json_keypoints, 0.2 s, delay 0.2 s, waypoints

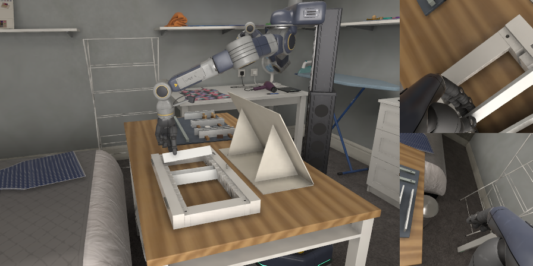R 399 -380 327, 0 0 -100, 100 0 0, 96, tips 15 -12 123, 21 106 124, 4 106 125, -13 107 122, -28 104 102. L 427 545 80, -34 46 -82, -45 69 57, 1, tips 15 -39 125, 23 -56 125, 7 -55 126, -10 -43 56, -22 -42 51. Base. Camera 32 1495 490, 28 -91 -31, -96 -29 -2
{"right": {"points": [398.2, -379.8, 447.5, 340.6, -379.9, 327.3, 456.6, -379.8, 327.6], "thumb": [14.9, -12.1, 123.1], "index": [21.1, 105.7, 124.2], "middle": [4.0, 106.3, 125.3], "ring": [-12.5, 106.7, 121.6], "little": [-28.2, 104.4, 102.2]}, "left": {"points": [468.6, 490.1, 178.2, 422.4, 552.4, 86.0, 432.0, 537.7, 73.7], "thumb": [14.7, -39.0, 125.1], "index": [23.2, -55.7, 125.4], "middle": [7.0, -55.1, 125.9], "ring": [-9.8, -42.9, 55.7], "little": [-21.8, -41.8, 51.0]}, "base": [0.0, 0.0, 0.000]}

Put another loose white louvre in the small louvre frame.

{"right": {"points": [398.5, -380.3, 447.4, 340.4, -380.2, 327.5, 456.4, -380.2, 327.4]}, "left": {"points": [463.8, 493.8, 175.1, 420.2, 555.6, 81.3, 428.7, 541.3, 70.1], "thumb": [15.7, -52.8, 120.4], "index": [22.0, -49.5, 123.2], "middle": [6.2, -48.3, 123.0], "ring": [-9.9, -43.1, 55.6], "little": [-20.8, -40.0, 52.6]}, "base": [0.1, 0.1, 0.000]}
